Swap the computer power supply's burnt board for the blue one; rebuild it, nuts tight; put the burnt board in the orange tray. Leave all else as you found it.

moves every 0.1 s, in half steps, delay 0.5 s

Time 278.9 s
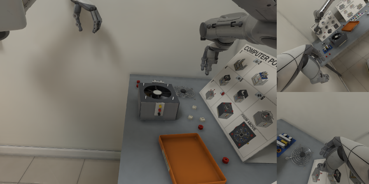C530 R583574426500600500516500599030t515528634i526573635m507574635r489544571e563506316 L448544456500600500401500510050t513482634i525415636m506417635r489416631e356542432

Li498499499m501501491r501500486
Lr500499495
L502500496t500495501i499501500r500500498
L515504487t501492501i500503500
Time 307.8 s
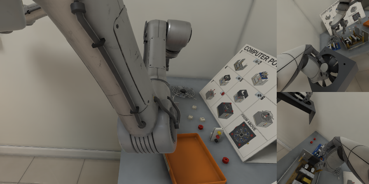C530 R529581416500600500494500600022t516532634i526569635m507570636r489543571e510560312 L470560447500600500404500473022t514475634i519424635m507451567r489453560e362536441

Lt502471491
Lt502471491
Lt502471491
Lt503471491
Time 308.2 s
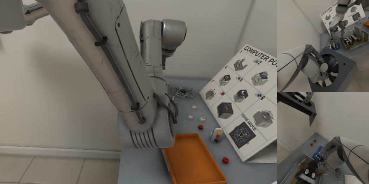C530 R527581418500600500494500600022t516532634i526569635m507570636r489543571e511559314 L470560447500600500404500473022t514475634i519424635m507451567r489453560e362536440

Lt503471491
Lt503471491
Lt503471491
Lt503471491
R502500498 Lt503471491
Lt503471491
Lt503471491
Lt503471491
Lt503471491
Lt503471491i501527491
Lt503471491
Lt504471491
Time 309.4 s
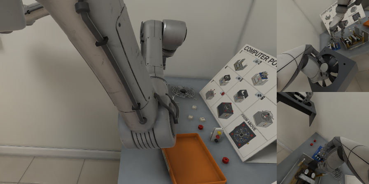C530 R527581418500600500494500600022t515532634i526569635m507570636r489543571e511559314 L470560447500600500404500473022t514475634i519424635m507451567r489453560e362536440

Lt503471491
Lt503471491
Lt503471491
Lt503471491
R500502496 Lt503471491
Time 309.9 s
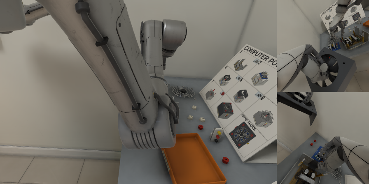C530 R527581418500600500494500600022t516532634i526569635m507570636r489543571e511559314 L470560447500600500404500473022t514475634i515424635m507451567r489453560e362536440

R498518496500498500500 Lt503471491
R498534496 Lt503471491
R500538498 Lt502471491
R500534498 Lt502471491
R498532498 Lt502471491i505527491
R498532496 Lt502471491
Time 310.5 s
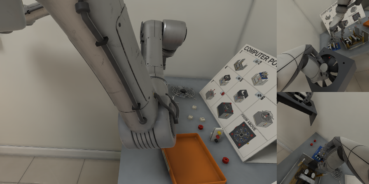C530 R527582418500600500494500600022t516532634i526569635m507570636r489543571e511559314 L470560447500600500404500473022t514475634i515424635m507451567r489453560e362536440

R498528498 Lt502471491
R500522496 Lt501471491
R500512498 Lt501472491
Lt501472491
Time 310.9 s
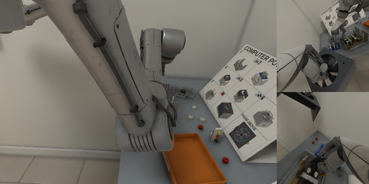C530 R527589418500600500494500600022t516532634i526569635m507570636r489543571e510560312 L470560447500600500404500473022t514475634i515424635m507451567r489453560e362536440

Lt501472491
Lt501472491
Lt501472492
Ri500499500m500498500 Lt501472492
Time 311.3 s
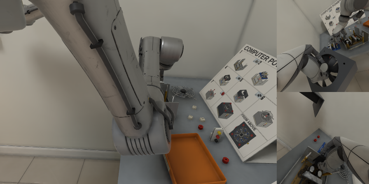C530 R527595418500600500494500600022t516532634i526569635m507570636r489543571e508561311 L470560447500600500404500473022t514475634i517424635m507451567r489453560e362536440

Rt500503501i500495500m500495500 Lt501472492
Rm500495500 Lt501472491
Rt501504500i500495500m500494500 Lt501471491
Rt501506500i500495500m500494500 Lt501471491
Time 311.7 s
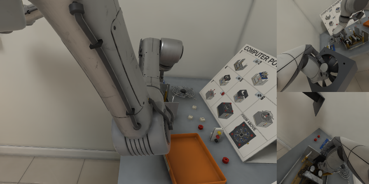C530 R527596418500600500494500600022t515532634i526569635m507570636r489543571e508561311 L470560447500600500404500473022t514475634i517424635m507451567r489453560e362536440

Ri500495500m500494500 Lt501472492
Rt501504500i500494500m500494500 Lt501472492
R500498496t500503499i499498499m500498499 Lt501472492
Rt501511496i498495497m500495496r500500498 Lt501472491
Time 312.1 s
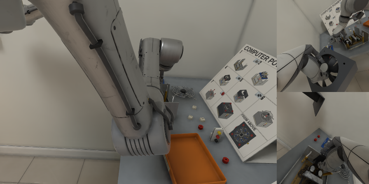C530 R527596418500600500494500600016t516533635i526566636m507566636r489543571e508561311 L470560447500600500404500473022t514475634i517424635m507451567r489453560e362536440

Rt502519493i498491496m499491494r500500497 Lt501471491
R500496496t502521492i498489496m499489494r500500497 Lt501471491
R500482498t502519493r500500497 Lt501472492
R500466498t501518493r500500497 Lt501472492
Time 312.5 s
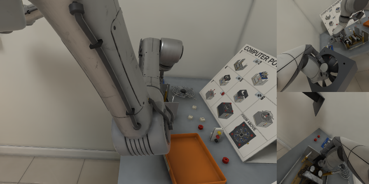C530 R527596418500600500494500600008t516538635i526562636m507561637r489543571e508561311 L470560447500600500404500473022t514475634i517424635m507451567r489453560e362536440

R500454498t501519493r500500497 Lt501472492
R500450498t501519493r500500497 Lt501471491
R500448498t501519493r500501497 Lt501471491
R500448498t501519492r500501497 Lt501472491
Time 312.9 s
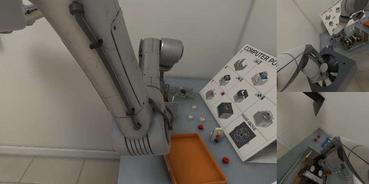C530 R527596418500600500494500600005t517540634i526561635m506561635r489543569e508561311 L470560447500600500404500473022t514475634i517424635m507451567r489453560e362536440

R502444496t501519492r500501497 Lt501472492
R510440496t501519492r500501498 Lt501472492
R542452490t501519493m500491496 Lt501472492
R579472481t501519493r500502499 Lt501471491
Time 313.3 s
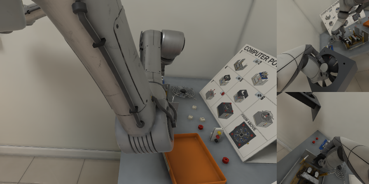C530 R527587418500600500494500600004t517540634i526560635m506560635r489543565e511560313 L470560447500600500404500473022t514475634i517424635m507451567r489453560e362536440

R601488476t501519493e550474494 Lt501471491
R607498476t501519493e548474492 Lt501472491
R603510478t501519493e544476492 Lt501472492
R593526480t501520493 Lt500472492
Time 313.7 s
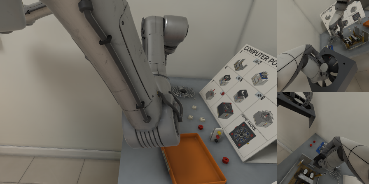C530 R528577418500600500494500600004t517540634i526560635m506560635r489545562e513558314 L470560447500600500404500473022t514475634i517424635m507451567r489453560e362536440

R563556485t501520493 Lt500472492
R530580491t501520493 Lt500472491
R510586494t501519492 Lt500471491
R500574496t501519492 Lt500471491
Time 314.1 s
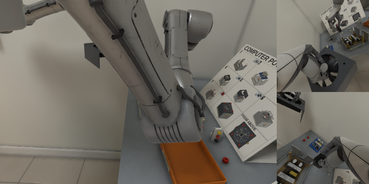C530 R550574414500600500493500600004t517540634i526560635m507560635r489547560e526552312 L470560446500600500404500473022t514475634i517424635m507451567r489453560e362536440

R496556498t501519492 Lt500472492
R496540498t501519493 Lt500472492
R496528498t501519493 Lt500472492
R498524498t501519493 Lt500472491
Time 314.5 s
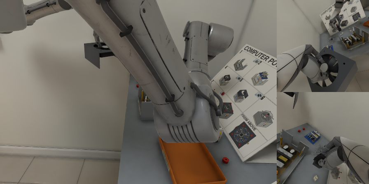C530 R561584412499600500493500600004t517540634i526560635m507560635r489547560e527551311 L470560446500600500404500473022t514475634i517424635m507451567r489453560e362536441

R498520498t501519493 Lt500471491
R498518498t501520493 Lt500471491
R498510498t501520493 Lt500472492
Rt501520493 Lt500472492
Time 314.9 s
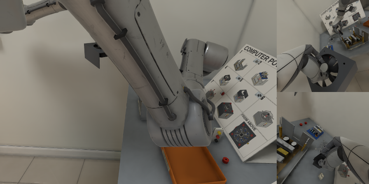C530 R561597411500600500494500600004t517540634i526560635m507560635r489547560e525553310 L470560446500600500404500473022t514475634i517424635m507451567r489453560e362536441

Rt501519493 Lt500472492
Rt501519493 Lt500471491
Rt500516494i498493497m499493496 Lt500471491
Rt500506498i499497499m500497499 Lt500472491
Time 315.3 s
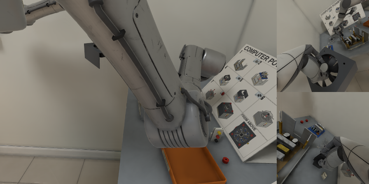C530 R561602411500600500494500600004t517540634i526560635m507560635r489547560e523554310 L470560446500600500404500473022t514475634i517424635m507451567r489453560e362536441

Rt500499500i500501500m500501500 Lt500472492
Lt500472492
Ri500501500m500501500 Lt500472492
Rt500499500i500501500m500501500 Lt500472491
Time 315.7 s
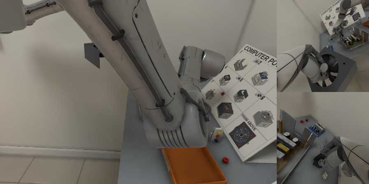C530 R561602411500600500494500600004t517540634i526560635m507560635r489547560e523554310 L470560446500600500404500473022t514475634i517424635m507451567r489453560e362536441

Rt500498500i500503500m500503500 Lt500472491
Rt499493500i500507500m500508500r500499503 Lt500472492
Rt498489500i500509500m500510500r500499505 Lt500472492
Rt498489500i500511500m500511500r500499506 Lt500472492
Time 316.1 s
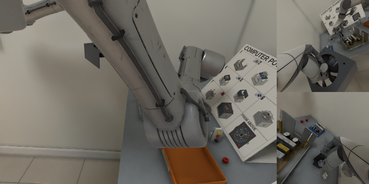C530 R561602411500600500494500600008t516538634i526562635m507561635r489547560e523554310 L470560446500600500404500473022t514475634i517424635m507451567r489453560e362536441

Rt498489500i500511500m500511500r500499506 Lt500472492
Rt498490500i500511500m500511500r500499505 Lt500472491
Rt498489500i500511500m499511500r500498504 Lt500471491
Rt498489500i500511500m499511500 Lt500471491
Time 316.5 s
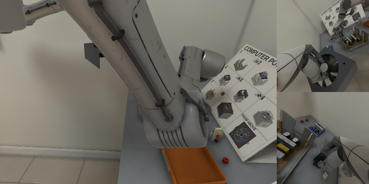C530 R561602411500600500494500600017t516534634i526567635m507567635r489546562e523554310 L470560446500600500404500473022t514475634i517424635m507451567r489453560e362536441

Rt498489500i500511500m500511500 Lt500472492
Rt498489500i500511500m500511500r500500501 Lt500472492
Rt499493500 Lt500472492
Lt499472491
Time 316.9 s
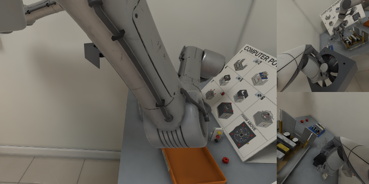C530 R561602411500600500494500600044t514520634i526580635m507580635r489544569e523554310 L470560446500600500404500473022t514475634i517424635m507451567r489453560e362536441

Lt499472491
Lt499472492
R500496498 Lt499472492
Lt499472492
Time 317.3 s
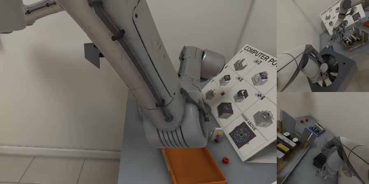C530 R561602411500600500494500600071t511507634i526594636m507594636r489543571e523554310 L470560446500600500404500473022t514475634i517424635m507451567r489453560e362536441

R498494498 Lt499472491
R498484498 Lt499472491
R498472498 Lt499472492
R500460498 Lt499472492
R500456498 Lt499472492
R498438498 Lt499472492
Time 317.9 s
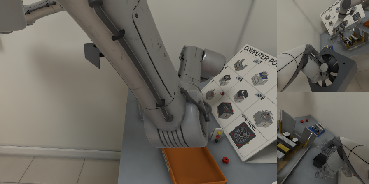C530 R561602411500600500494500600075t511505634i526596635m507596635r489543571e523554310 L470560446500600500404500473022t514475634i517424635m507451567r489453560e362536441

R492424498e512490506 Lt499472491
R464430489e496502498 Lt499471491
R429448479e477516485 Lt499471491
R403474472e457528474 Lt499472492
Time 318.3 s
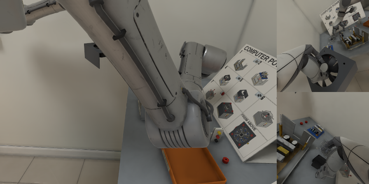C530 R561597411500600500494500600075t511505634i526596635m507596635r489543571e524553310 L470560446500600500404500473022t514475634i517424635m507451567r489453560e362536441

R395494470e447532472 Lt499472492
R403506472e447530474 Lt499472492
R417506477e453524478 Lt499472491
R437506481e465516487 Lt499472491
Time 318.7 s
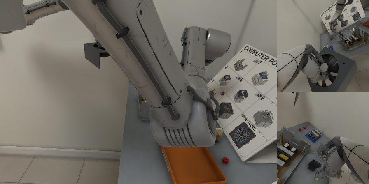C530 R558584411500600500494500600076t511505634i526596635m507596635r489543571e526552309 L470560447499600500404499473022t514475634i517424635m507451567r489453560e362536440

R457504486 Lt499472492
R476502491 Lt499472492
R488498496 L500496498t499472492
Lt499472491
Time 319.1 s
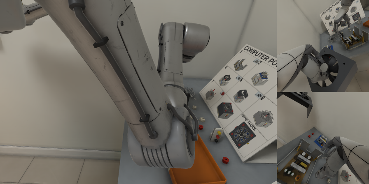C530 R539581405501600500494500600076t511505634i526596635m507596635r489543572e515559302 L470560446500600500404500473022t514475634i517424635m507451567r489453560e362536440

Lt499472491
Lt499472492
Lt499472492
Lt499472492
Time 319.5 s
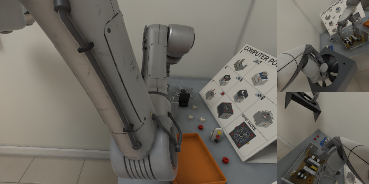C530 R529582403500600500494500600076t511505634i526596635m507596635r489543572e509562300 L470560447500600500404500473022t514475634i517424635m507451567r489453560e362536440

Lt499472491
Lt499472491
Lt499472491
Lt499472492
Lt499472492
Lt498472492
Lt498472491
Lt498472491
Lt498472491
Lt498472492
R500502496 Lt498472492
R500520496 Lt498472492
R498542498 Lt498472491
R498552498 Lt498472491
R498552496 Lt498472491
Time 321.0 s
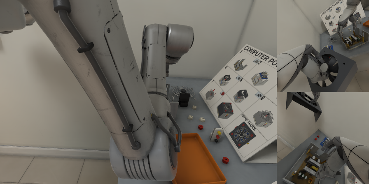C530 R528582402500600500494500600076t511505634i526596635m507596635r489543572e509562300 L470560447500600500404500473022t514475634i517424635m507451567r489453560e362536440

R500546498 Lt498472492
R500540498 Lt498472492
R500534498 Lt498472492
R498530498 Lt498472491
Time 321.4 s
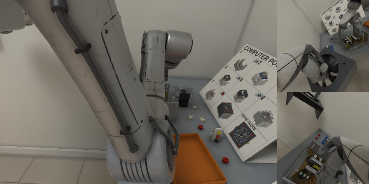C530 R528588402500600500493500600075t511505634i526596635m507596635r489543572e508562298 L470560447500600500404500473022t514476634i517424635m507451567r489453560e362536440

R498518498 Lt498472491
Lt498472491
Lt498472492
Lt498472492
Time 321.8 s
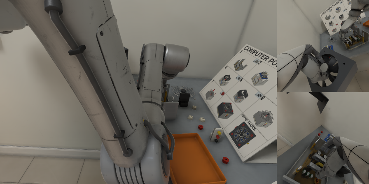C530 R528598402500600500494500600076t511505634i526596635m507596635r489543572e506563297 L470560447500600500404500473022t514475634i517424635m507451567r489453560e362536440

Ri500499500m500499500 Lt498472492
Rt501504500i500495500m500495500 Lt498472491
Rt501507500i500492500m500492500 Lt498472491
Rt502510500i499500500m500489500 Lt498472491
Rt502511500i500501500m499500500 Lt498472492
R500500496t500505500i500497500m500498499 Lt498472492
Rt501518499i500489500m499491498r500500497 Lt498472492
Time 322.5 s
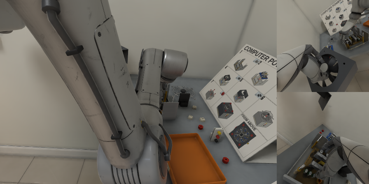C530 R528601402500600500493500600076t511505634i526596635m507596635r489543572e505563296 L470560447500600500404500473022t514476634i517424635m507451567r489453560e362536440

Rt502531496i499482499m499482496 Lt498472491
R500498498t502536494i498480499m499481496r500500497 Lt498472491
R500484496t503537493i498479498m499480496r500500497 Lt498472491
R500464496t503537493r500500497 Lt498472492
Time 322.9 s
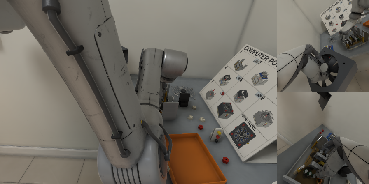C530 R528601402500600499493501600070t512508634i525595635m507592636r489543572e505563296 L470560447500600500404500473022t514475634i517424635m507451567r489453560e362536440

R500446498t502537493r500500497 Lt498472492
R500440498t502537493r500500497e511496514 Lt498472492
R500438498t502537493r500501497 Lt498472491
R498438498t502537493r500501497 Lt498472491
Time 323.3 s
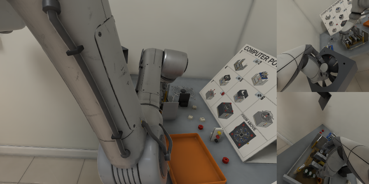C530 R528601402500600500493500600066t512509634i525593635m507590635r489543569e505563296 L470560447500600500404500473022t514476634i517424635m507451567r489453560e362536440

R500438500t502537493r500501497 Lt498472491
R502438496t502537493r500501498 Lt497472492
R507444470500498502500t502537493 Lt497472492
R516452439500496500500t502537493r499502499 Lt497472492
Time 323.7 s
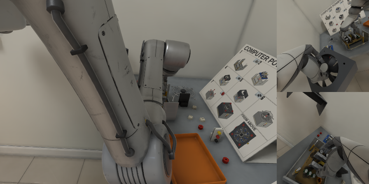C530 R528592402500600500494500600066t512509634i525593635m507590635r490543565e506563297 L470560447500600500404500473022t514476634i517424635m507451567r489453560e362536440

R526472409500496500500t502537493 Lt497472491
R530488393t502537493i500480498e505494414 Lt497472491
R531498387500498502500t502537493e500490406 Lt497471491
R530500389498496502500t502537493e500484404 Lt497472492
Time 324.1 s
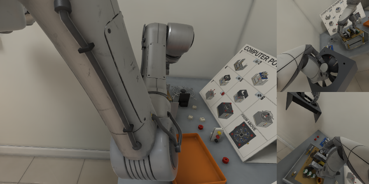C530 R528578402500600500493500600066t512509634i525593635m507590635r489545561e511561299 L470560447500600500404500473022t514476634i517424635m507451567r489453560e362536441

R532500389t502537493i499480498e500478402 Lt497472492
R533498387498498500500t502537493e496474402 Lt497472491
R533498387500498500500t502537493e492470402 Lt497472491
R533500387500496500500t502537493e490466404 Lt497472491
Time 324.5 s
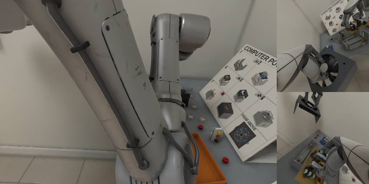C530 R533573386500600501492499600066t512509634i525593635m507590635r489547560e513560286 L470560447500600500404500473022t514476634i517424635m507451567r489453560e362536441

R530510393t502537493e484464411 Lt497472492
R526522401498498500500t502537493e477466423 Lt497472492
R519544429498498500500t502537493e472480449 Lt497472492
R510560460498498500500t501537493e475498479 Lt497472491
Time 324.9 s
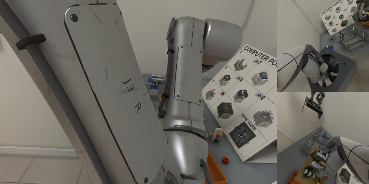C530 R539573363500600501490499599066t512509634i526593635m507590635r488547560e511556265 L470560447500600500404500473022t514476634i517424635m507451567r489453560e362536440

R503556486498498500500t501537493 Lt497472491
R498540496t501537493 Lt497472491
R498520498t501537493 Lt497472492
R498506498t501537493 Lt497472492
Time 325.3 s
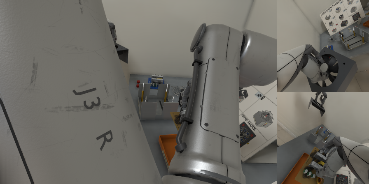C530 R546576341500600501487499599066t512509634i526593635m507590635r488547560e507549246 L470560446500600500404500473022t514476634i517424635m507451567r489453560e362536441

Rt501537493 Lt497472491
R498498500t501537493 Lt497472491
Rt501537493 Lt497472491
Rt501537493 Lt497472491
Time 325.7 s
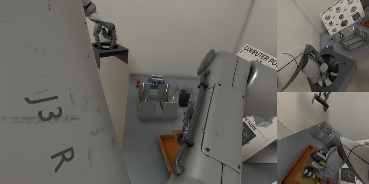C530 R547588336499600500486500599066t512509634i526592635m507590635r488547560e502549243 L470560447499600500404499473022t514476634i517424635m507451567r489453560e362536441

Rt501537493 Lt497472492
Rt501537493 Lt497472492
Rt501537493 Lt497472492
Rt501537493 Lt497472491
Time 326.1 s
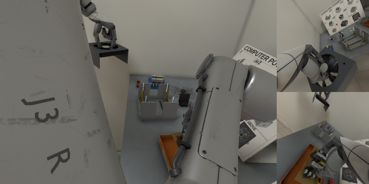C530 R547589336500600500486500599066t512509634i526592635m507590635r488547560e502549243 L470560446499600500404499473022t514476634i517424635m507451567r489453560e362536441

Rt501537493 Lt497472491
Rt501537493 Lt497472491
Rt501537493 Lt497472491
R496496500t501537493 Lt497472492
Rt501537493 Lt497472492
Rt501537493 Lt497472492
Rt501537493 Lt497472491
Rt501537493 Lt497472491
Rt501537493 Lt496472491
Rt501537493 Lt496472492
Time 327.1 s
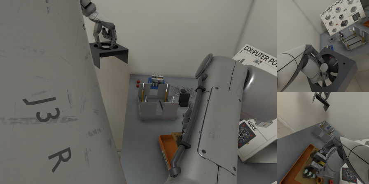C530 R547588336500600500486500599066t512509634i526592635m507590635r488547560e502549243 L470560446499600500404499473022t514476634i517424635m507451567r489453560e362536441

Rt501537493 Lt496472492
Rt501537493 Lt496472491
Rt501537493 Lt496472491
Rt501537493 Lt496472491
Rt501537493 Lt496472491
R498506500500498500500t501537493 Lt496472491
R494522504498498502500t501537493 Lt496472492
R492536506496498504500t501537493 Lt496472492
R494542504t501537493 Lt496472491
R496540500t501537493 Lt496472491
R496530498t501537493 Lt496472491
R496522498t501537493 Lt496472491
R498516500t501537493e494508510 Lt496472491
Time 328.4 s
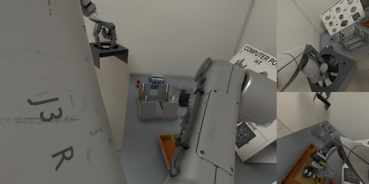C530 R546593337498600498485501599066t512509634i526592635m507590635r488547560e502550245 L470560446499600500404499473022t514476634i517424635m507451567r489453560e362536441

R498512498t501537493e496508510 Lt496472492
R498504500t501537493e500504506 Lt496472492
Rt501537493e502500504 Lt496472491i503528490
Rt501538493m499482496 Lt496472491
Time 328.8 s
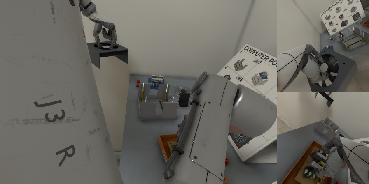C530 R546600337498600498485502599066t512509634i526592635m507590635r488547560e501551246 L470560446499600500404499473022t514476634i517424635m507451567r489453560e362536441

Rt501538493 Lt496472491
Rt501538493 Lt496472491
R500500498t500527496i499486499m499487498 Lt496471492
Rt500508500i500496500m500496500 Lt496471492
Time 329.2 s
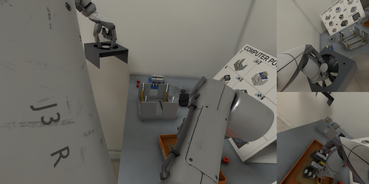C530 R546602337498600498485501599066t512509634i526592635m507590635r488547560e499552246 L470560446499600500404500473022t514476634i517424635m507451567r489453560e362536441

Rt500499500i500501500m500501500 Lt496471491
Lt496471491
Ri500501500m500501500 Lt496471491
Rt500499500i500501500m500501500 Lt495471491
Rt500497500i500503500m500503500 Lt495471491
Rt499495500i500506500m499506500r500498503 Lt495471491
Rt499496500i500504500r501497507 Lt495471491
Rt500498500i500501500m499503500r501497507 Lt495471491
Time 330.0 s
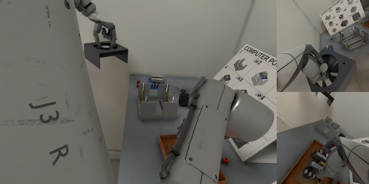C530 R546602337498600498485501599070t511507634i526594635m508592635r488547560e499552247 L470560446499600500404500473022t514476634i516425635m507451567r489453560e362536441

Rt500501500i500498500r500499506 Lt495471491
Rt500502500i500497500m500499500r500500504 Lt495471491
Rt500502500r500500503 Lt495471491
R498496500t500503500r500500502 Lt495471491
R498492500 Lt495471491
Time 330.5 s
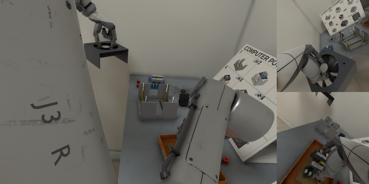C530 R546602337498600498485502599080t511502634i526599635m507597635r489544565e500552247 L470560446499600500404499473022t514476634i516425635m507451567r489453560e362536441

R498482498r500500501 Lt494471491
R498470498 Lt494471491
R498460498 Lt494471491
R498448500 Lt494471491
